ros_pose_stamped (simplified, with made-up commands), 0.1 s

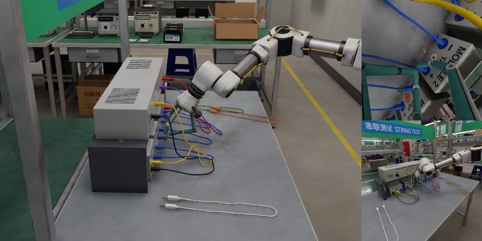R 860 -173 821, 56 0 -83, 83 0 56, 19, tips 0 -16 168, 8 -13 193, -8 -14 193. Base. Camera 736 1152 1460, 4 -92 -40, -100 -4 0
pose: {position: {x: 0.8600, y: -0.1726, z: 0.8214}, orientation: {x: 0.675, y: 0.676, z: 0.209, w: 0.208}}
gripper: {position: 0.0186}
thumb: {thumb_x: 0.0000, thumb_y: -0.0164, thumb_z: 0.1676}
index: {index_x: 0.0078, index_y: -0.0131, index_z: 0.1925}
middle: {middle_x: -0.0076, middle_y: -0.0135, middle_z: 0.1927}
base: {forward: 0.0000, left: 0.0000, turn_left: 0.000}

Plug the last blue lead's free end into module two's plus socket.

pose: {position: {x: 0.8466, y: -0.1727, z: 0.8172}, orientation: {x: 0.675, y: 0.674, z: 0.213, w: 0.212}}
gripper: {position: 0.0012}
thumb: {thumb_x: 0.0000, thumb_y: -0.0162, thumb_z: 0.1678}
index: {index_x: -0.0007, index_y: -0.0028, index_z: 0.1928}
middle: {middle_x: 0.0002, middle_y: -0.0017, middle_z: 0.1938}
base: {forward: 0.0003, left: 0.0000, turn_left: 0.000}
